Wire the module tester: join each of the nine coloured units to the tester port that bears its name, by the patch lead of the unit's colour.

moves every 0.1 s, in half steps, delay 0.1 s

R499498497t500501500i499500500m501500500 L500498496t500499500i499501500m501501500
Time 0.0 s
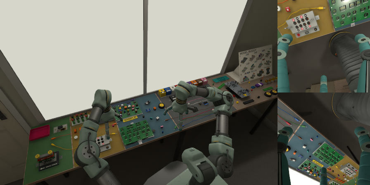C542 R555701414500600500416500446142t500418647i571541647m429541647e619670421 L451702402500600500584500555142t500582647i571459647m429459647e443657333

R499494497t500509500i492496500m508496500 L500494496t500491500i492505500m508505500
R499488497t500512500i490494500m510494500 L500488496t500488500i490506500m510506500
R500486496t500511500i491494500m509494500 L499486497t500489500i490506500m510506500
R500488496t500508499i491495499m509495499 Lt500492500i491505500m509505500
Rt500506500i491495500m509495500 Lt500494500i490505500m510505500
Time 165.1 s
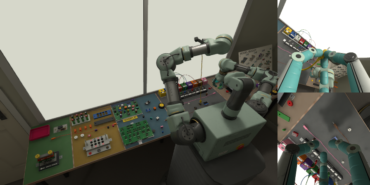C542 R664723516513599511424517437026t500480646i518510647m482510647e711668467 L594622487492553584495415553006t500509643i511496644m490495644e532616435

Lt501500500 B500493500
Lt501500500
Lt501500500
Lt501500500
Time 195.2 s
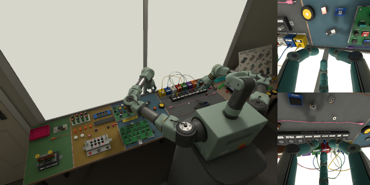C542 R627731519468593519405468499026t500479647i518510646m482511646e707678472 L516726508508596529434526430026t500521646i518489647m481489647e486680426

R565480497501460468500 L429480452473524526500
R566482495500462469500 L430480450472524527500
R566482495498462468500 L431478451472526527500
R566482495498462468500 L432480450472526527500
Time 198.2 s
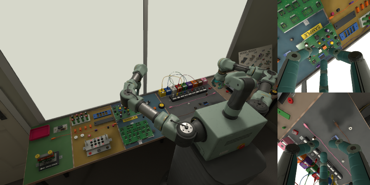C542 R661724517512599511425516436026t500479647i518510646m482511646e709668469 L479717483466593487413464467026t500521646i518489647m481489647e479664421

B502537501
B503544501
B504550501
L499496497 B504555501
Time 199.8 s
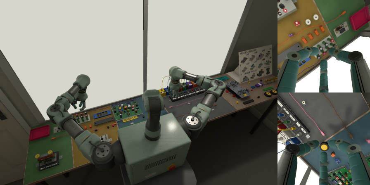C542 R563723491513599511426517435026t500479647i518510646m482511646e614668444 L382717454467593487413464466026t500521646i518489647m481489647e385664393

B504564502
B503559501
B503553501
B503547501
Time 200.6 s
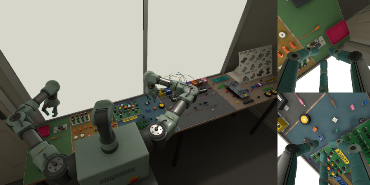C542 R521723479513599511426517435026t500479647i518510646m482511646e572668432 L339717440467594487413465465026t500521646i518489647m481489647e344664379

B500511500
hold
hold
hold
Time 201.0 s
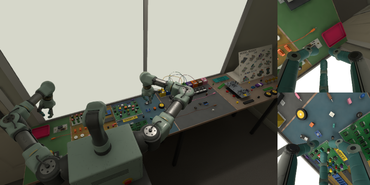C542 R515723477513599511426517434026t500479647i518510646m482511646e567668431 L334717439467594487413465465026t500521646i518489647m481489647e338664378

hold
hold
hold
hold
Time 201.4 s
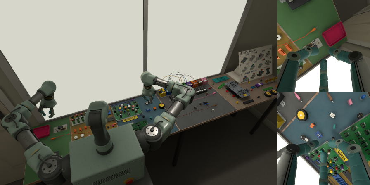C542 R517723478512599511426517434026t500479647i518510646m482511646e567668431 L335717439467593486413464465026t500521646i518489647m481489647e339664378

hold
hold
L503508495499500502500
L503524490498500503500
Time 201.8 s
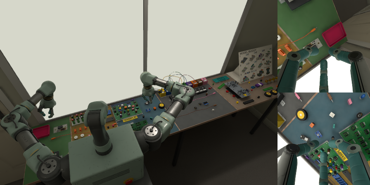C542 R516723477512599511426517434026t500479647i518510646m482511646e567668431 L335717439467593487413464465026t500521646i518489647m481489647e339664378

L505550484497498505500
L505570477498496508500
L508592472495496511500
L508608467496496514500
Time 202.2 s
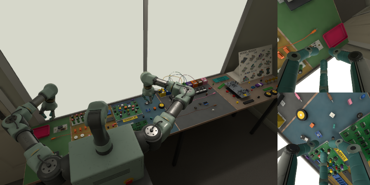C542 R516723478512599511426517434026t500479647i518510646m482511646e567668431 L336724437465592485415462465026t500521646i518489647m481489647e338668378

L511618467493496515500
L511620467493496515500
L511610470493496515500
L510598471494496513500
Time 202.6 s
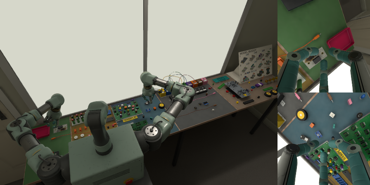C542 R516723478512599511426517434026t500479647i518510646m482511646e567668431 L337742432458589481419454464026t500521646i518489647m481489647e339678377

L507574476497498510500
L504554481499498506500
L502528489
L501512494
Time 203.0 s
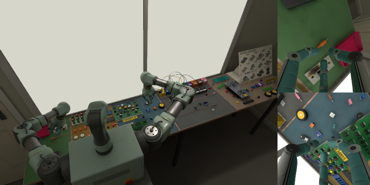C542 R516723478512599511426517434026t500479647i518510646m482511646e567668431 L338756429453585478423448464026t500521646i518489647m481489647e341686378

hold
hold
hold
L494502494498500503500
L488508493495500509500
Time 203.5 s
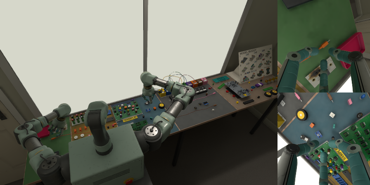C542 R516723478512599511426517434026t500479647i518510646m482511646e567668431 L338758428452585478423447464026t500521646i518489647m481489647e341687378

L479516488493500515500
L473522486490500520500
L472526485492500521500
L476528485492500516500
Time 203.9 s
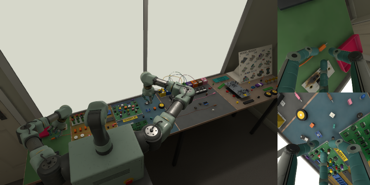C542 R516723478512599511426517434026t500479647i518510646m482511646e567668431 L335761427445580474428440466026t500521646i518489647m481489647e343689379

L484530488495500511500
L489528491
L492528493
L494524494
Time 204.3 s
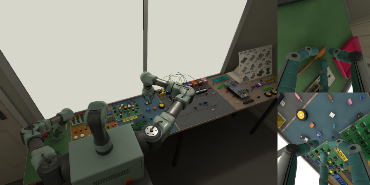C542 R516723478512599511426517434026t500479647i518510646m482511646e567668431 L332766425440575472432434468026t500521646i518489647m481489647e345693380

L498516496
L499508497
L499504497
hold
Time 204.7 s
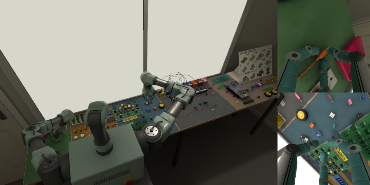C542 R516723477512599511426517434026t500479647i518510646m482511646e567668431 L331768425440575472432434468025t500521646i518491646m482491646e346695380

Lm500498501
Lt500496500i496499501m503500501
Lt500489500i491503501m509503501
L499504495t500497499i495501499m504501499
Lt500492497i488505495m511505495
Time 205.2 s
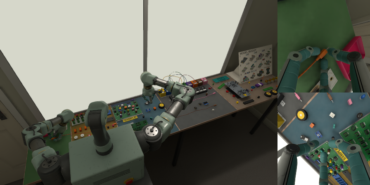C542 R516723478512599511426517434026t500479647i518510646m482511646e567668431 L331768425440575472432434468018t500517647i516493647m484493646e346695380

Lt500488494i483508490m517508490
Lt500486494i483508490m517508491
Lt500491496
Lt500494497i483506491m516506491
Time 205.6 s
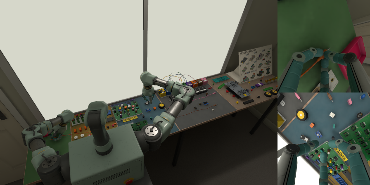C542 R516723478512599511426517434026t500479647i518510646m482511646e567668431 L331769425440575472432434468004t500508643i511497645m489497645e346696380

hold
Lm517506491
Li483505490
hold
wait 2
